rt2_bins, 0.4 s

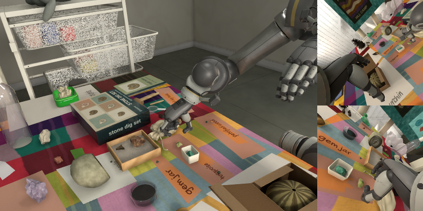R 753 -223 39, 0 0 -100, 97 -24 0, 22, tips 13 15 90, 13 63 91, 5 37 63, -9 34 55, -18 32 50. L 597 24 235, 0 0 -100, -100 0 0, 81, tips 13 10 103, 18 -89 104, 3 -90 105, -11 -90 102, -24 -88 86. Camera 1080 311 475, -40 -79 -47, -86 50 -9

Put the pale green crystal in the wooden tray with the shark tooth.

0 128 128 103 128 128 128 191 128 127 128 128 130 129 128 128 128 128 129 128 128 128 129 128 128 128 128 128 128 0 128 128 128 128 128 128 128 128 128 128 128 128 128 128 128
